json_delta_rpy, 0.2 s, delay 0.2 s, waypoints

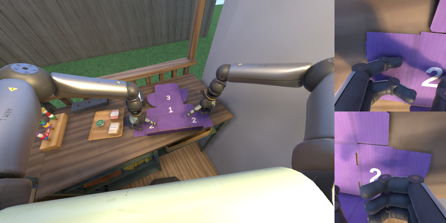R 533 -289 53, -1 13 -99, 17 -98 -13, 56, tips 0 -95 133, 23 -21 97, 0 -21 98, -23 -22 98. L 511 122 9, 1 6 -100, 3 -100 -6, 58, tips 0 97 132, 23 9 135, 0 22 97, -23 10 135. Base. Head -7 53. Camera 126 -11 657, 60 -7 -80, -12 -99 0

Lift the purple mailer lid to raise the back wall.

{"right": {"position": {"x": 55.5, "y": -63.8, "z": 13.5}, "rotation": {"roll": -4.9, "pitch": -7.9, "yaw": -10.9}, "thumb": {"thumb_x": 0.0, "thumb_y": -0.3, "thumb_z": -0.3}, "index": {"index_x": 0.0, "index_y": 0.0, "index_z": -0.2}, "middle": {"middle_x": 0.0, "middle_y": 0.1, "middle_z": -0.1}, "ring": {"ring_x": 0.0, "ring_y": 0.2, "ring_z": -0.6}}, "left": {"position": {"x": -1.7, "y": 5.4, "z": -12.4}, "rotation": {"roll": 3.2, "pitch": 0.5, "yaw": 0.1}, "grip": 0.34, "thumb": {"thumb_x": 0.0, "thumb_y": -14.3, "thumb_z": 10.9}, "index": {"index_x": 0.0, "index_y": -1.7, "index_z": 1.8}, "middle": {"middle_x": 0.0, "middle_y": 0.0, "middle_z": -0.1}, "ring": {"ring_x": 0.0, "ring_y": -2.0, "ring_z": 2.9}}, "base": {"forward": 0.3, "left": 0.5, "turn_left": 0.0}, "head": {"pan": -0.1, "tilt": 0.1}}
